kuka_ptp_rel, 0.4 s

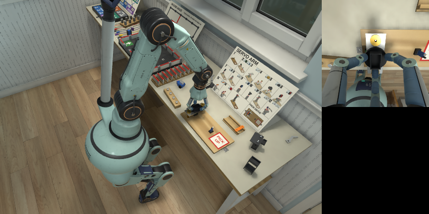R joints 2 4 130 0 34 110, 331 -16 831, 1 -1 -100, -38 -93 0, 43, tips 0 -29 147, 27 17 147, -24 13 146. Torso joints 145. Base. Camera -189 -667 1734, 28 60 -75, 91 -41 2

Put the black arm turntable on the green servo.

PTP_REL {A1 0.01, A2 0.04, A3 -0.05, A4 0.01, A5 0.02, A6 -0.01}
GRIP(45.2)
SET_thumb({thumb_x 0.0, thumb_y -8.0, thumb_z 2.2})
SET_index({index_x 7.0, index_y 4.0, index_z 2.5})
SET_middle({middle_x -8.1, middle_y 5.0, middle_z 2.5})
